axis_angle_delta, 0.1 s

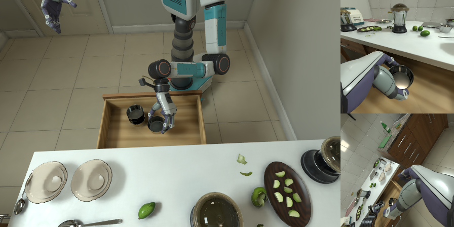R 599 -99 380, -5 98 -21, 93 -4 -37, 93, tips 15 -10 122, 21 103 119, 4 105 123, -13 105 119, -28 101 98. L 598 376 106, 60 -1 -80, -1 -100 0, 65, tips 15 -5 122, 24 -87 123, 6 -84 123, -8 -29 71, -16 -30 62. Camera 816 668 777, -37 -37 -85, -68 73 -2

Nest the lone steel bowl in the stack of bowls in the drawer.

right position: 0.0 0.0 0.0; rotation: 0.49 0.41 -0.77 0.1
left position: -0.6 -2.8 2.7; rotation: -0.17 0.55 -0.82 0.1; gripper: 5.0; thumb: 0.1 -2.3 -0.3; index: -0.1 1.4 0.0; middle: 0.0 1.2 -0.2; ring: 0.0 0.1 -0.4; little: 0.1 0.0 -0.2
